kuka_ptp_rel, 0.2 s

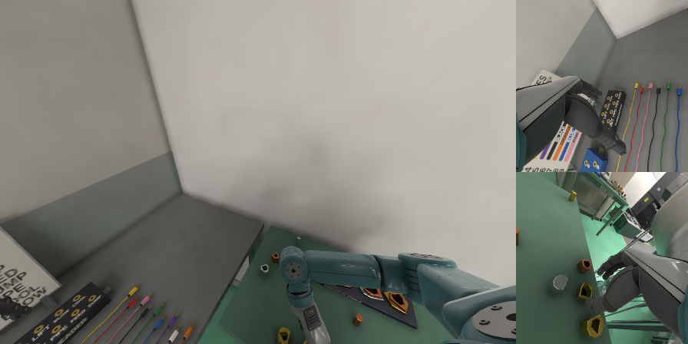R joints 27 48 -60 115 78 -103 -116, 203 -234 78, 1 0 -100, -100 8 -1, 50, tips 15 14 124, 24 80 125, 7 80 125. L joints 110 82 -122 129 51 -55 61, 409 341 257, 0 0 -100, -100 0 0, 96, tips 15 12 123, 21 -106 124, 4 -106 125. Torso joints 468. Base. Head -25 30. Camera 108 -38 690, 79 -37 -50, -42 -91 0

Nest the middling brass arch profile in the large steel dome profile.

R: PTP_REL {A1 3.51, A2 -1.89, A3 -6.69, A4 -1.39, A5 -1.64, A6 0.28, A7 -3.77}
R: GRIP(50.7)
L: PTP_REL {A1 0.06, A2 0.01, A3 0.04, A4 0.04, A5 0.06, A6 -0.08, A7 -0.02}
